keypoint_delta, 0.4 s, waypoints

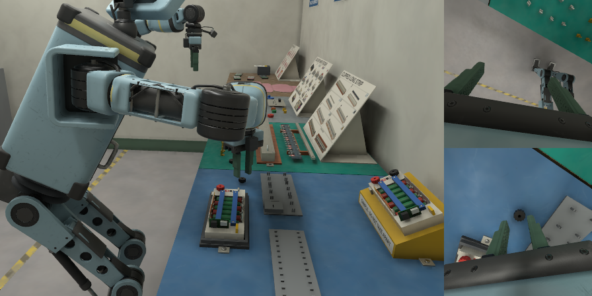R 68 418 1019, 0 100 1, 80 0 60, 32. L -113 186 1604, 0 100 0, 16 0 -99, 110. Base. Camera 1257, 1 32 95, 100 -2 0

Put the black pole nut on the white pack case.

R501506504505500497499500503 L500499500501500500501501500 B500500500
